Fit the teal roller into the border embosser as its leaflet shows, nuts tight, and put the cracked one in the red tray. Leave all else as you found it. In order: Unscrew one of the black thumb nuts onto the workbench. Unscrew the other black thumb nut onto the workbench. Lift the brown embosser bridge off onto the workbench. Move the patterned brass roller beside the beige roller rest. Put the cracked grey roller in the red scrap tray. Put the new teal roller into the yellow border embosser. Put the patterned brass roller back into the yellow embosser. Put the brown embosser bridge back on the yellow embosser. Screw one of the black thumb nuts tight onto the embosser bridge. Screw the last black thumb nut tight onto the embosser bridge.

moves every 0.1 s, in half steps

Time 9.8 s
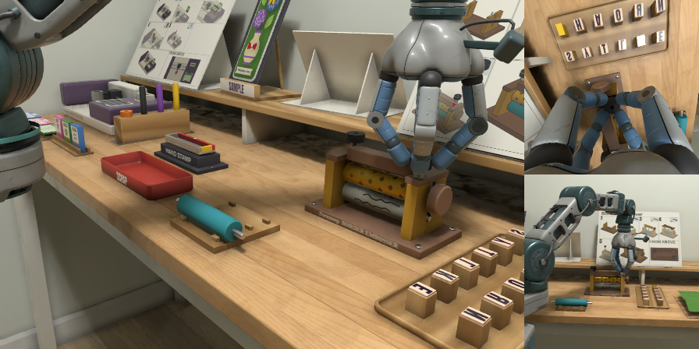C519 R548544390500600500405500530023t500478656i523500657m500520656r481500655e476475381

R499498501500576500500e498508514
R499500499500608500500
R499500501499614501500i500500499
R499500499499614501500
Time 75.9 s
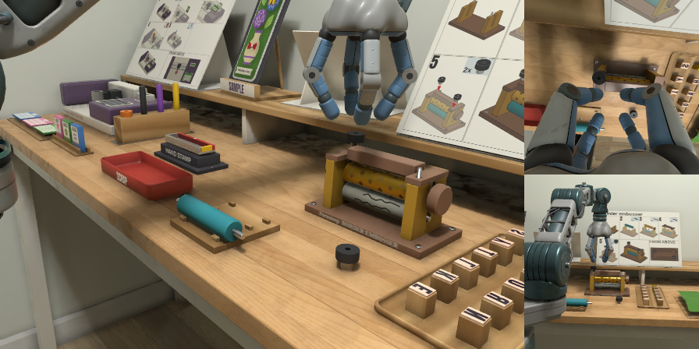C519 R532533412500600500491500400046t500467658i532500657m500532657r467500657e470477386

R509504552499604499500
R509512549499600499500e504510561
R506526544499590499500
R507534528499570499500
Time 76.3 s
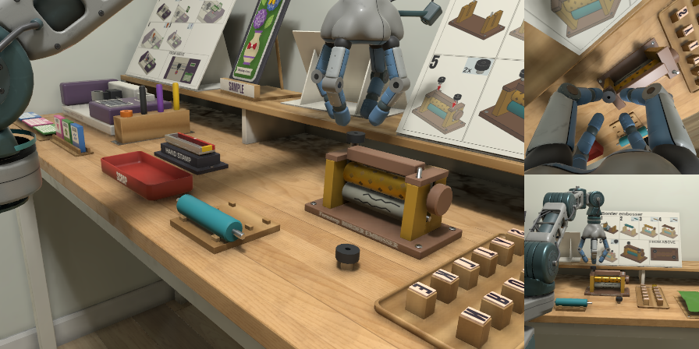C519 R533537422500600500429500430046t500467658i532500657m500532657r467500657e471480399

R505532515500536500500
R500530506500510500500
R500526500
R500520500t500510500i490500500m500491500r509500500
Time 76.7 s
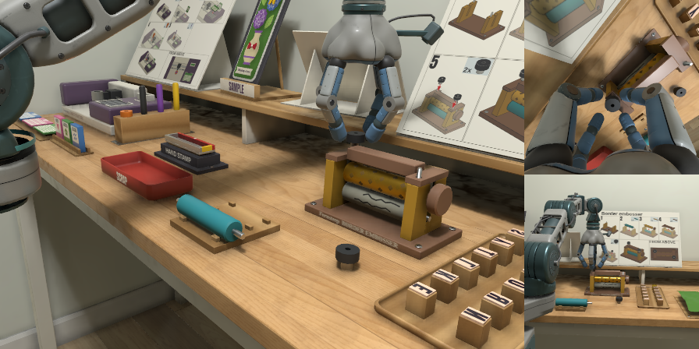C519 R534543423500600500422500437046t500467658i532500657m500532657r467500657e474487402

R500510500t500512500i488500500m500489500r511500500
Rt500511500i489500500m500489500r511500500
Rt500503498i495500498m500496498r504500498
Rt500505496i490500494m500492495r508500495
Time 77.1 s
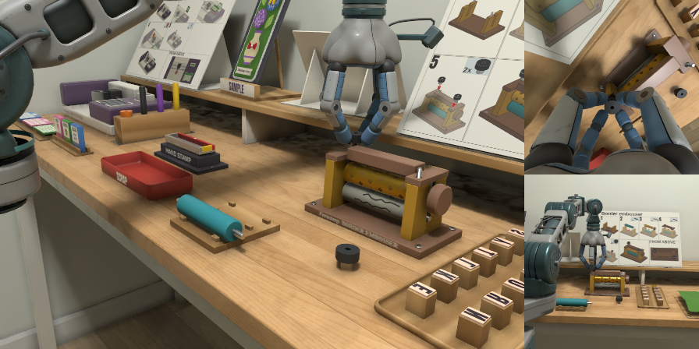C519 R534544423500600500423500437026t500478657i523500658m500523657r478500656e474488402

Rt500508495i485500492m500487493r512500494
Rm500488494r510500495
Rm500489495
Rt500506497
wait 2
R499498501500454500500
R499498501500408500500
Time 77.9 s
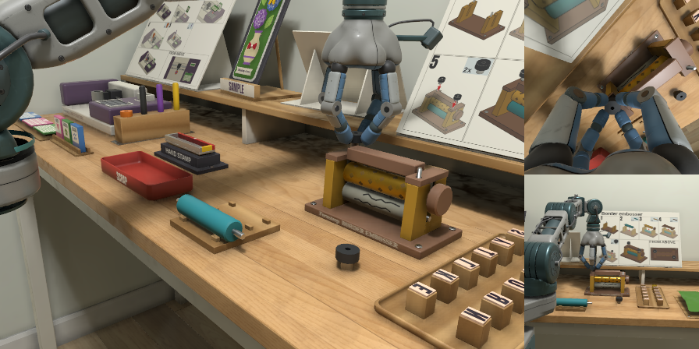C519 R534544423500600500431500428023t500479655i522500657m500521656r480500655e474488401

R499496501500388500500t500507497i484500492m500487494r511500495
R499496501500386500500t500509496i482500490m500485492r513500493
R499496501503386500500t500510495i480500489m500483491r515500492
R500496500503388500500
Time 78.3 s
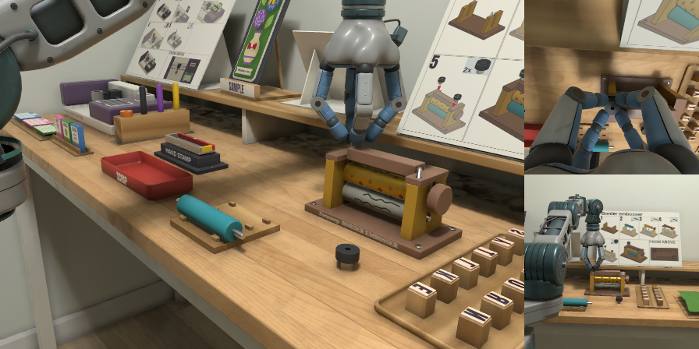C519 R534544422500600499507499400023t500480655i522500656m500521656r480500655e473488395

R500496503501388501500t500509496
R500496503500388500500
R500496503503388500500
R500496503503388500500
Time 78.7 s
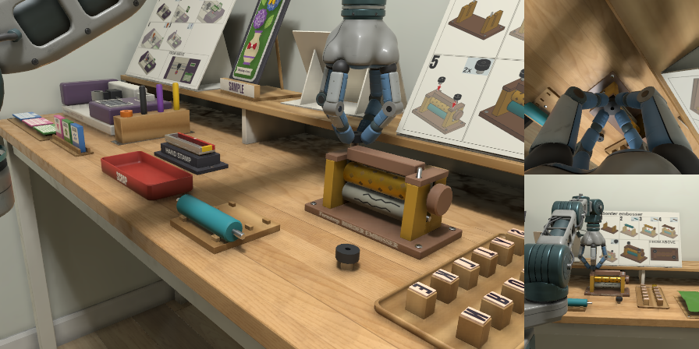C519 R534544422500600499572499431022t500480655i522500656m500521656r480500655e472488389

R500496503501388501500
R499496504500390500500e510508471
R499496504500400500500
R499496504500412500500
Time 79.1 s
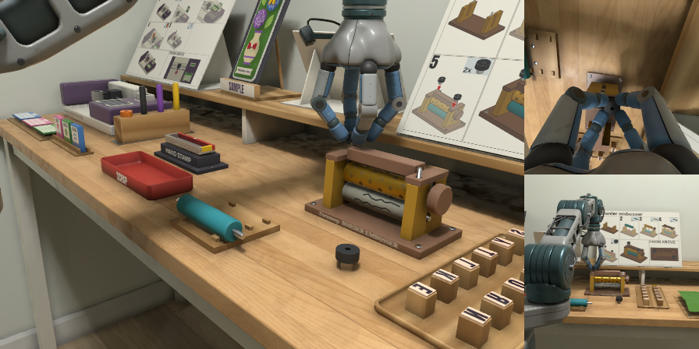C519 R534544422500600500599500513023t500480655i521500656m500521656r480500655e473486383

R499496504500414500500i481500490m500482491r516500491
R499498504501404499500
R497498506501394501500
R497496506501388501500
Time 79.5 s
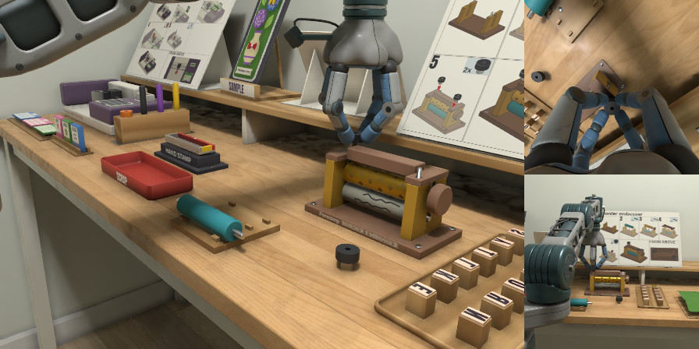C519 R534544422500600500566500575022t500480656i521500656m500521655r480500655e476488382

R496496504500388500500
R496496504500388500500
R496496504500388500500
R496496504501388501500
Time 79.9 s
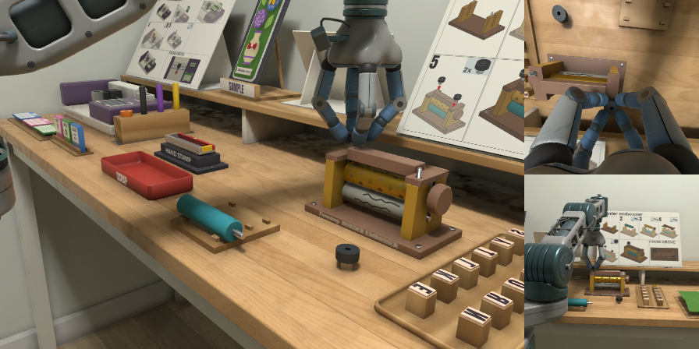C519 R534544422500600500489500599022t500479656i521500656m500521655r480500655e479488382

R497496503501388501500
R496496502500388500500
R496496502500388500500
R496496502500388500500
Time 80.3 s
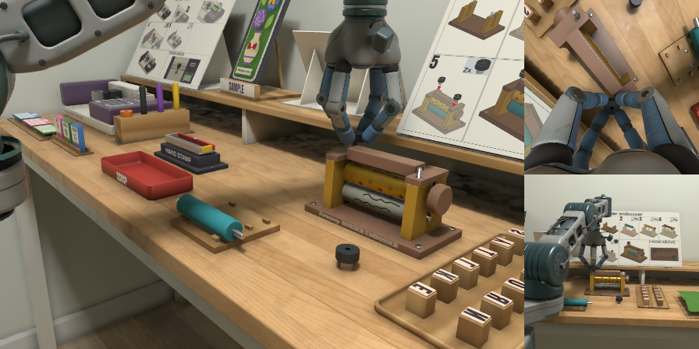C519 R534544423500600500419500559022t500479656i522500656m500520655r480500655e481488384

R496496502500394500500t500507497i488500494m500490495r511500494
R496496502500416500500t500502499i497500499m500498499r502500499
R499498501500456500500t500499500i501500500m500502500r498500500
R499498501500528500500t500498500i502500500m500503500r497500500
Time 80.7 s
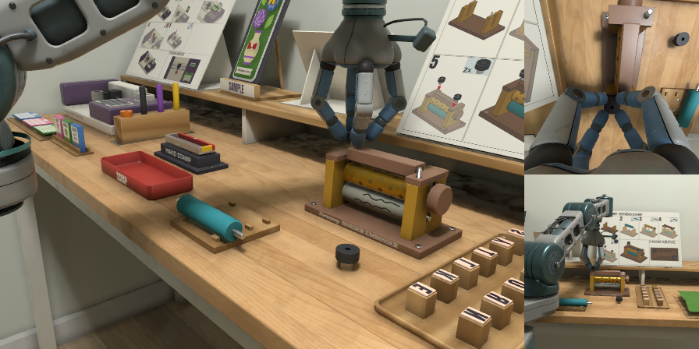C519 R534544423500600500400500503025t500478656i524500657m500521656r479500655e482488386

R500498500499586501500m500502500
R499500499499612501500i500500499r499500500
R499500499500614500500
R501500499500614500500
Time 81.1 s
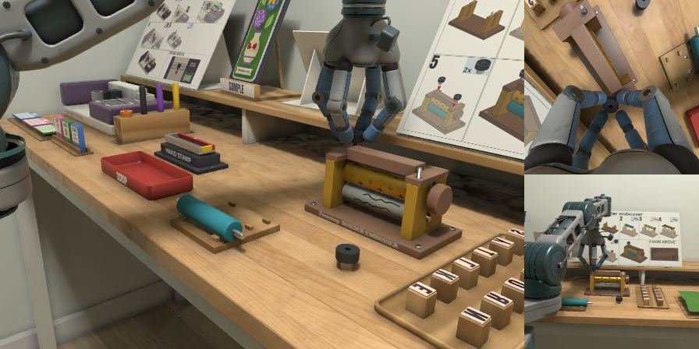C519 R534544423500600500420500560029t500475656i525500656m500523656r477500655e481487385

R500500500500614500500
R499500501500612500500t500501499r501500500
R500500497500612500500
R500500500500612500500
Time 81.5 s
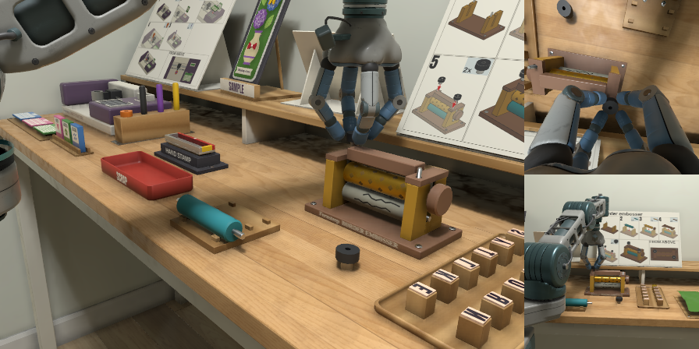C519 R534544423499600500502500600028t500476656i525500656m500523656r477500655e479487383

R500500500500612500500
R499500499500612500500e479500497
R499500499500612500500r502500499
R499498501499612499500r502500499
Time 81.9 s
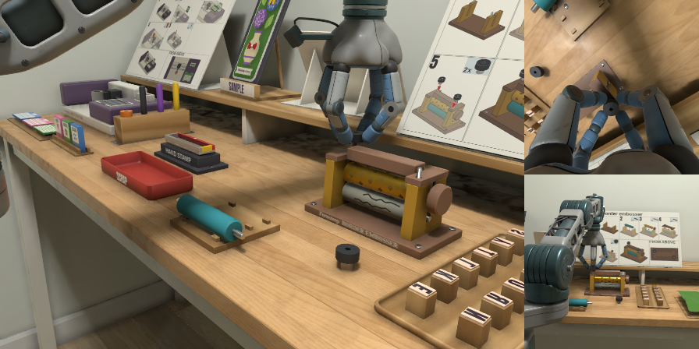C519 R534544422499600501575500566028t500476655i525500656m500523656r477500655e475486382

R500496503499608499500r503500499
R500498500500598500500
R501500501500588500500r503500499e496516519
R500502503500588500500
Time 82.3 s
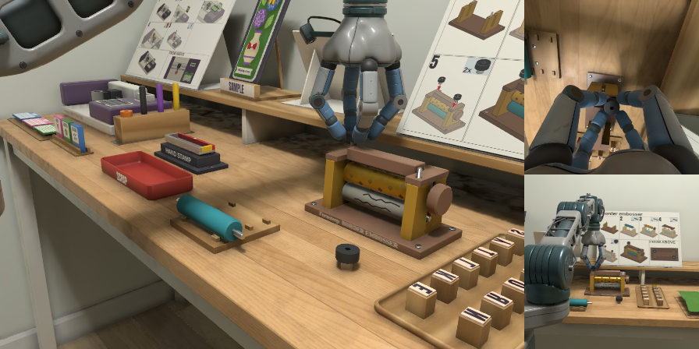C519 R534544422500600500600500497028t500476655i525500656m500524656r478500655e474489385

R497502503500600500500r503500499
R497500503499608499500
R500500500499612499500
R499502501499612499500
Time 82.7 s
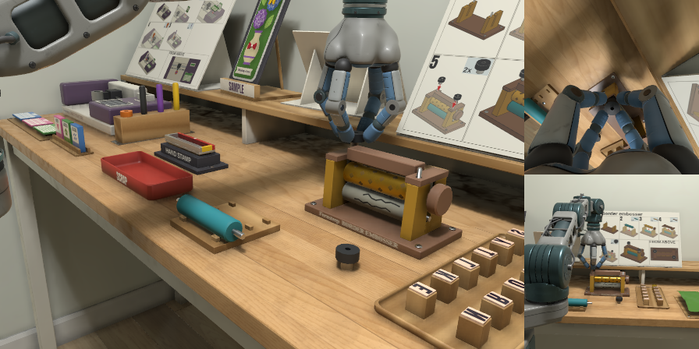C519 R534544423500600501569501428029t500476655i525500656m500524656r478500655e473489390

R499500501499612499500
R500500503497610500500
R501500501499610501500r500500499
R500500500497612500500r499500500
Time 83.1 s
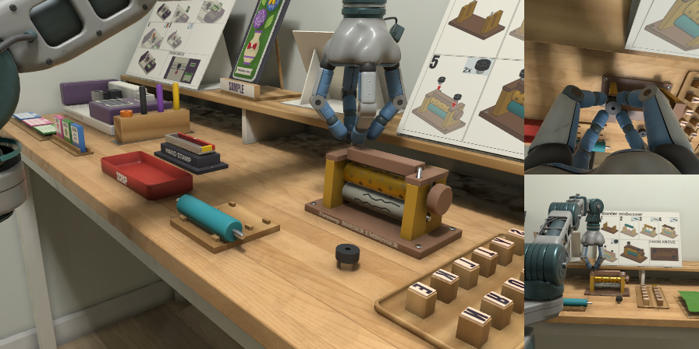C519 R534544423500600501493501400029t500476655i525500656m500524656r479500655e474488397

R500500500497612500500m500498499
R499500501497600500500t500500502i498500501m500503501r494500503e501496523
R500502500499576499500m500504502
R500500497499548499500t500501502i503500501
